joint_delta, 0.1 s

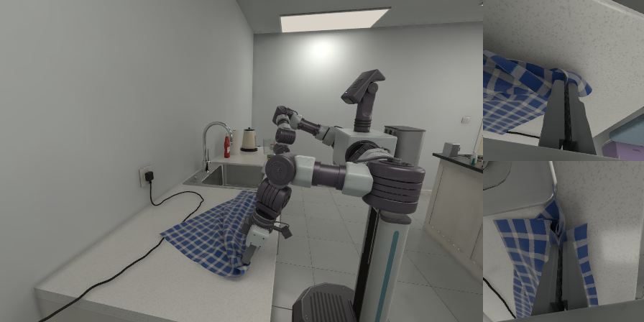R joints 113 11 -109 122 -71 -7 109, 467 -34 946, 32 2 -95, -95 -2 -32, 2. L joints 127 81 -124 101 -75 -3 113, 465 525 948, 32 4 -95, -7 100 3, 3. Torso joints 692. Camera 367 1038 1387, 20 -94 -26, -98 -21 1

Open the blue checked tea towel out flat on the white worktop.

R472504502482511546479498 L483491494489476524493502
